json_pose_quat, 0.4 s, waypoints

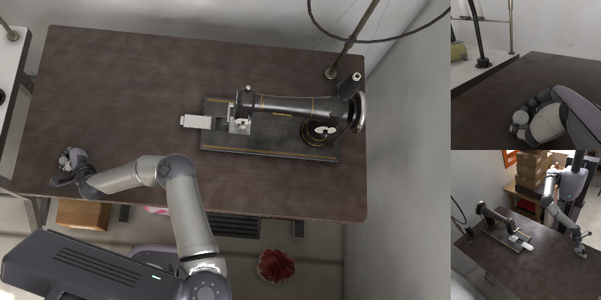R 409 304 11, -1 71 -71, 100 1 0, 11, tips 13 22 104, 13 56 105, 5 36 57, -9 35 50. Camera 109 -154 1239, 30 -2 -96, 8 -100 5
{"arm": {"position": [0.409, 0.304, 0.011], "rotation": [0.272, -0.651, -0.656, -0.268], "gripper": 0.011, "thumb": [0.013, 0.022, 0.104], "index": [0.013, 0.056, 0.105], "middle": [0.005, 0.036, 0.057], "ring": [-0.009, 0.035, 0.050]}}

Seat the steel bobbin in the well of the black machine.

{"arm": {"position": [0.442, 0.279, 0.045], "rotation": [0.305, -0.678, -0.609, -0.279], "gripper": 0.000, "thumb": [0.013, 0.027, 0.103], "index": [0.013, 0.053, 0.104], "middle": [0.005, 0.037, 0.056]}}
